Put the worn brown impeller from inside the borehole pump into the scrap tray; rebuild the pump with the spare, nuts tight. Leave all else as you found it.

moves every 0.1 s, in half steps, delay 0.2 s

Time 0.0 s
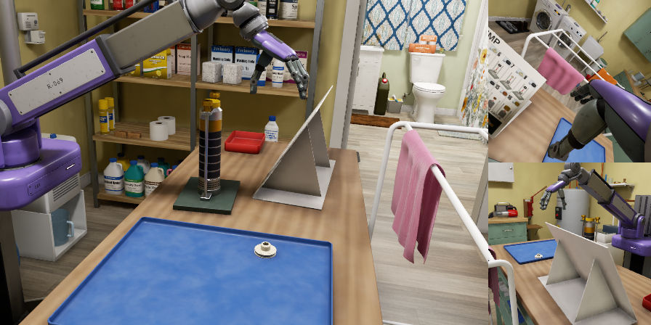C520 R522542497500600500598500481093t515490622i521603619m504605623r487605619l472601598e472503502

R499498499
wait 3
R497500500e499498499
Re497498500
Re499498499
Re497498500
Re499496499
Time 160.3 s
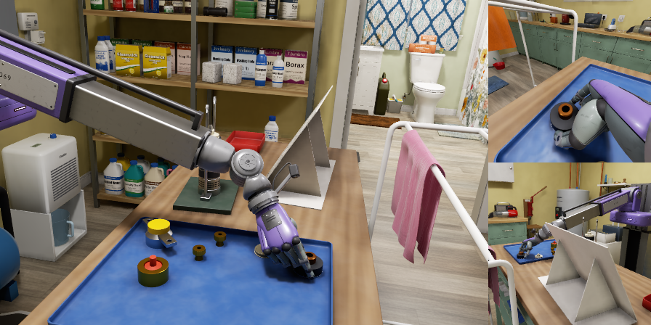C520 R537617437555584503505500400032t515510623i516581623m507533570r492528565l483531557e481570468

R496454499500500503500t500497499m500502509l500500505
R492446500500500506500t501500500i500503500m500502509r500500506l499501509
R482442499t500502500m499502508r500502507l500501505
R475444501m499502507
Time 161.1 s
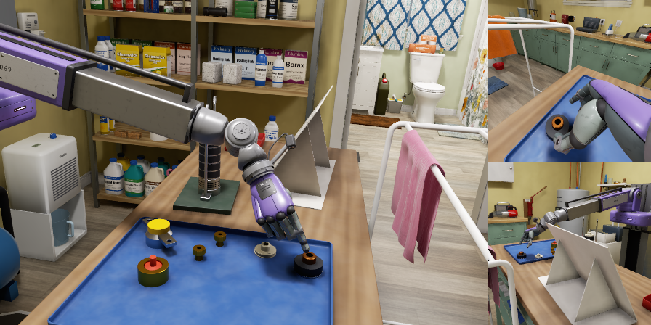C520 R532600437553585503505500400040t515507622i515588622m506536586r491531577l482532567e476554468

Rl500500502
hold
hold
R490484513
R479470527t500504500i500495500m500500499r500500498l501500500
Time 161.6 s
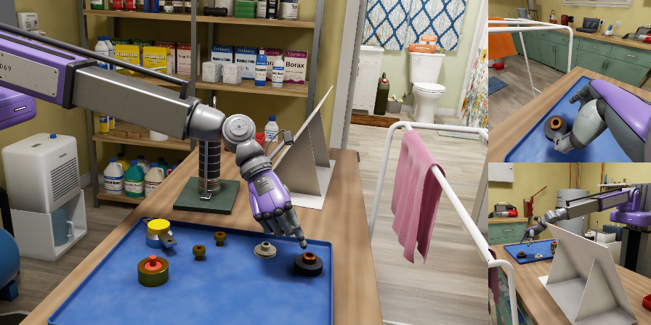C520 R531600437553585503505500400040t515507622i515588622m506536586r491531578l482532570e476553468

R467452546t500500501i500499500m500500501r500500499l500501501
R457438559t500501500i500498500
R450430566i500501500m500500501
R448424572l500500501
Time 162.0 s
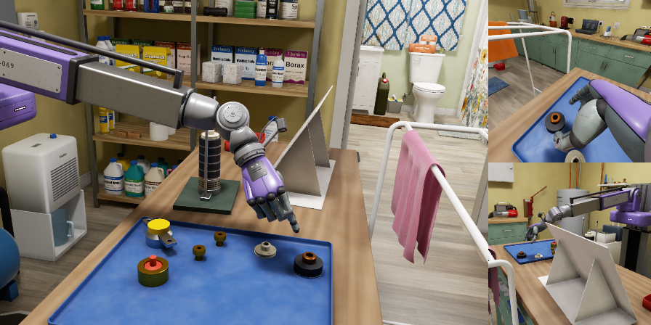C520 R526591445553585503505500400038t515508622i516586623m506536587r491532578l482532570e470546475

R448426572
R449424573
R449424573
R448426572
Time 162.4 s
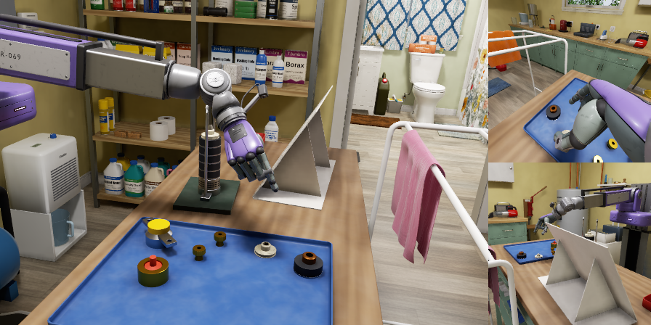C520 R515576460553585503505500400037t515509622i516586623m506536587r491532578l481532570e459533488

R448426572
R449424573
R449426573
R448430575
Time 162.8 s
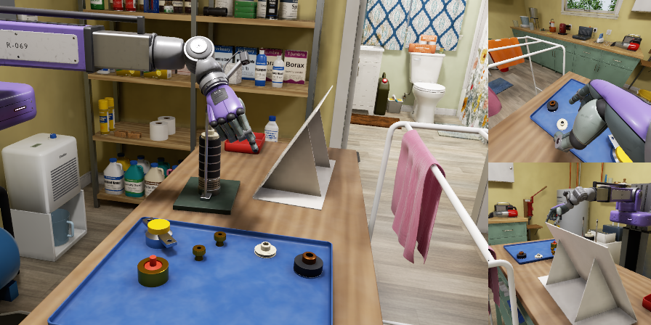C520 R506563473553585503505500400037t515509622i516586623m506536587r491532578l481532571e451524498

R445436578
R442444583
R440458586
R437470589
